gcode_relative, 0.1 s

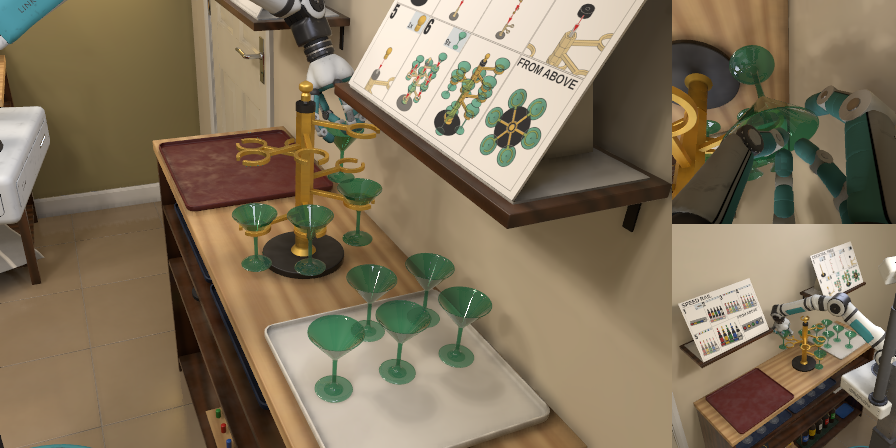R 747 186 1106, 32 -38 -87, 56 -67 50, 13, tips 0 -6 146, 43 -15 147, 11 15 147, -11 15 147, -47 -15 147. Base. Camera 417 -1045 1587, 21 85 -49, 97 -23 4

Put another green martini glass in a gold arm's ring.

G91 G1 X0.0 Y0.0 Z0.0 A0.0 B0.0 C0.0 S13.3
